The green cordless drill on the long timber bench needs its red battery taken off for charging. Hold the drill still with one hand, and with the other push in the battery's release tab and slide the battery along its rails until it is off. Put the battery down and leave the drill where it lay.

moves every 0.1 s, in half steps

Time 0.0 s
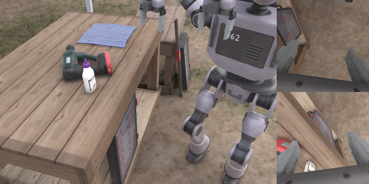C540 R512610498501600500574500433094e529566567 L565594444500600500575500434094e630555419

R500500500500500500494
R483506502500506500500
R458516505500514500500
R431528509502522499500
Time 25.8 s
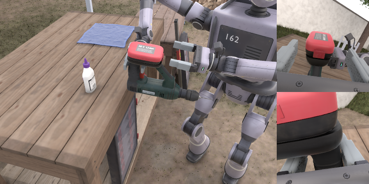C540 R491628439478520405403492521061e513582554 L527608435403484520523481596094e636598382

hold
hold
L479496503503500501500
L456496506
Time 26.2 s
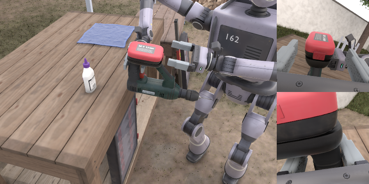C540 R491628439478520405403492521061e513582554 L524607435403484520523480595094e635599383

R503490501496500488500 L438496510
L433494513501500502500e449512532
L434494515e449508536
L441492516
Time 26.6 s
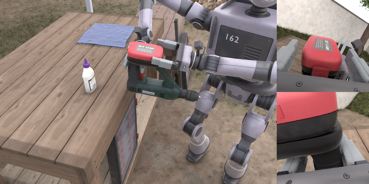C540 R491628439478519404403492521061e513583555 L509607438403483520523480595094e624602389

R505488502499500489500 L451492513
L463494511
R504490500 L481496507
hold
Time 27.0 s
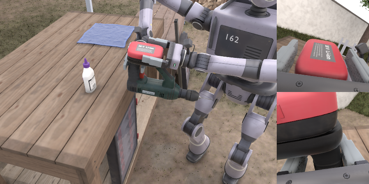C540 R491628439478520405403492521061e513583555 L502606440403483520523480595094e618603395

L502498499500500500500
hold
hold
L499498503499500503491
L495498503499498503500
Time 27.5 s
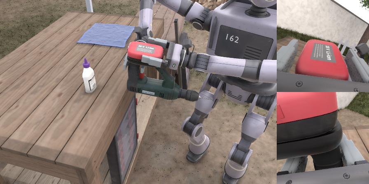C540 R491628439478520405403492521061e513583555 L502606439404482520523480595094e618604395

L487498506
L483496506
L481496507
L480496505
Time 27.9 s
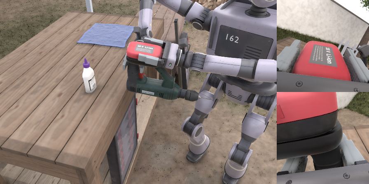C540 R490628439477520405403493522061e513583555 L498606440403483519523480595085e615605397

L479496508
L477494507
L475494508e478506524
L473494509
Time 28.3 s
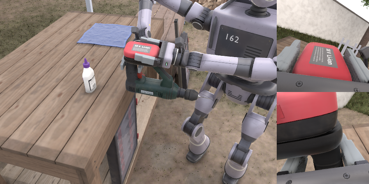C540 R488628439476519405403496524061e512584556 L495605441403484519522480595085e613605400

L478496511
hold
L487496509
hold
L487494509501500506460
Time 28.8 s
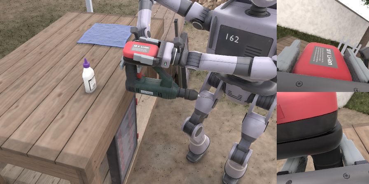C540 R487628440475519405403497525061e512585556 L494605441403485520522480595085e612604401

L487494509501500506460
L487496509501498506460
hold
L487496509499498507490
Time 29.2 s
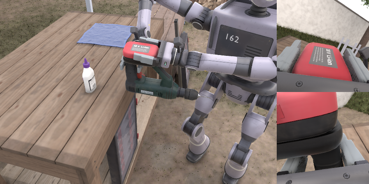C540 R487628440476520405403497524061e512585556 L494605441403484520523480595083e612604400

L486496507501498506490
L486496507500498504490
hold
hold
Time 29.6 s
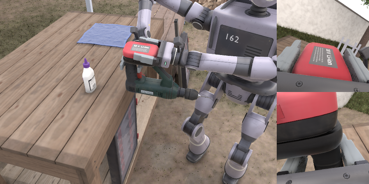C540 R487628440476519405403498524061e512585556 L494605441403485520523480595083e612604400

hold
L488496508
L500496504
L512494501
L519492497
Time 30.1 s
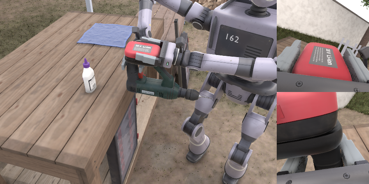C540 R489628439477519405403496523061e512584556 L497605440403483519522480595083e613604399

L521488497
L522482494
L522474491e518474487
L525468488500500500500e520468486
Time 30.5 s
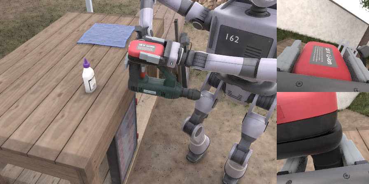C540 R492626438479519404402493520061e513583555 L500603440404482519523481595082e616604396

L525462488e524460486
L525454483e526458485
L527450482e526458485
L523454484e522460489
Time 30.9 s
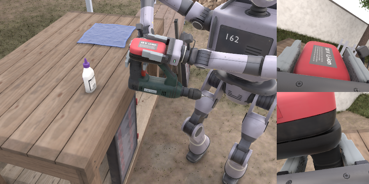C540 R493623437478517404402493521061e514581554 L502601439404482520523480595083e618600395

hold
L516464488
hold
L515464486
L512472488
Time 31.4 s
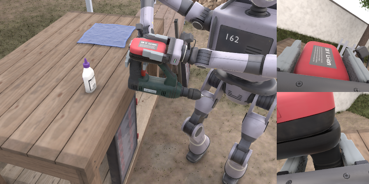C540 R493623437478517404402494521061e513581554 L503601439404483520523480595082e618599395

L507480492
L505488493
L503494496
L499498498
